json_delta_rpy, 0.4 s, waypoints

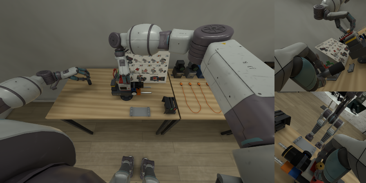R 558 156 222, 11 2 -99, -96 -26 -11, 20, tips 21 37 153, 34 77 154, 9 77 155. L 590 515 156, 40 -50 -77, -47 61 -64, 14, tips 21 -39 153, 34 -73 155, 8 -74 154. Base. Head 8 54. Camera 101 11 718, 58 8 -81, 14 -99 0

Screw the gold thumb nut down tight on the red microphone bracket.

{"right": {"position": {"x": -1.1, "y": 0.5, "z": -0.3}, "rotation": {"roll": 1.1, "pitch": 0.8, "yaw": -53.8}, "grip": 0.04, "thumb": {"thumb_x": 0.9, "thumb_y": 11.0, "thumb_z": -2.1}, "index": {"index_x": -1.0, "index_y": -5.0, "index_z": -1.9}, "middle": {"middle_x": -0.2, "middle_y": -5.2, "middle_z": -1.8}}, "left": {"position": {"x": -0.3, "y": 0.1, "z": 0.3}, "grip": 0.00, "thumb": {"thumb_x": 0.9, "thumb_y": -17.6, "thumb_z": -5.4}, "index": {"index_x": -1.6, "index_y": 8.8, "index_z": -2.9}, "middle": {"middle_x": 0.1, "middle_y": 8.7, "middle_z": -3.8}}}
